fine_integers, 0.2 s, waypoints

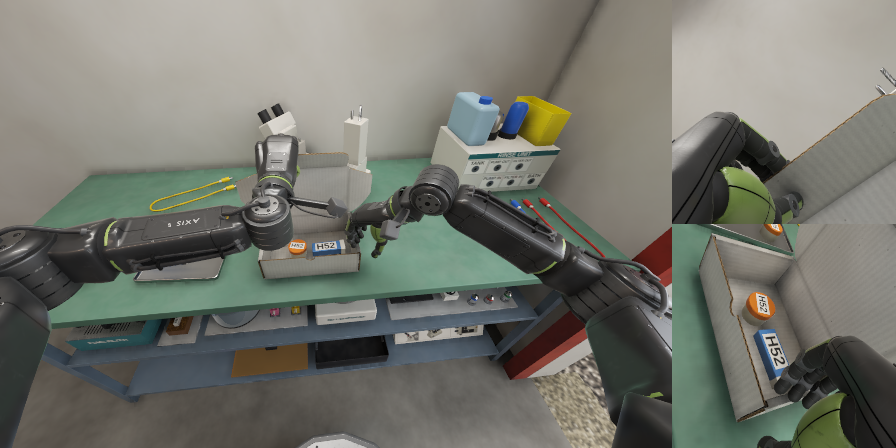R 487 -115 85, 0 1 -100, 70 71 1, 39, tips 15 20 124, 21 74 125, 4 75 125, -12 75 122, -27 77 109. L 608 35 249, 84 -1 -54, -54 6 -84, 0, tips 16 -37 123, 21 -52 125, 4 -52 124, -13 -50 122, -28 -55 109. Base. Camera 103 -10 516, 73 -8 -67, -10 -99 0
48748,-11466,8520,-11886,-29069,-133,3934,1462,1989,12448,2090,7362,12534,374,7484,12509,-1233,7491,12168,-2737,7676,10924,60757,3473,24899,-15515,16650,-8655,0,1568,-3732,12343,2146,-5166,12509,414,-5156,12413,-1304,-5020,12225,-2757,-5452,10923,0,0,0

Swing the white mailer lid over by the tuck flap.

48729,-11434,8321,-11856,-29021,-53,4045,1475,1981,12450,2087,7382,12537,421,7625,12655,-1236,7473,12165,-2730,7681,10926,60170,3565,23324,-14534,15589,-9624,0,1636,-4909,11923,2020,-4525,12304,419,-4930,12328,-1215,-4583,12036,-2687,-5206,10843,0,1,0
